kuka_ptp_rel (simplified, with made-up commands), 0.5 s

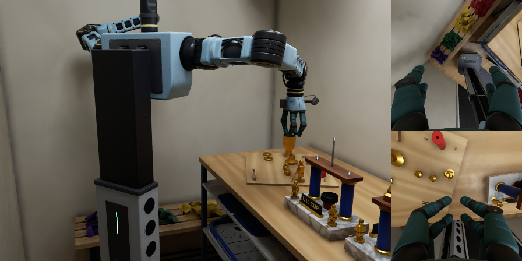R joints 79 119 -95 126 -94 76 -35, 258 -482 210, -2 0 -100, -74 -68 1, 15, tips 19 -17 131, 19 14 130, -19 15 130, -19 -15 130. L joints 117 66 -90 122 -68 105 -32, 369 241 420, 0 0 -100, 0 -100 0, 112, tips 19 66 131, 19 -66 131, -19 -66 131, -19 66 131. Torso joints 864. Base. Camera -1031 -885 534, 82 52 -23, 54 -84 -1

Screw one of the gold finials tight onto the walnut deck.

R: PTP_REL {A1 -7.01, A2 -30.36, A3 -4.31, A4 -20.66, A5 -4.29, A6 -11.22, A7 -21.89}
R: GRIP(22.1)
L: PTP_REL {A1 0.12, A2 0.25, A3 0.10, A4 0.35, A5 0.13, A6 0.05, A7 0.14}
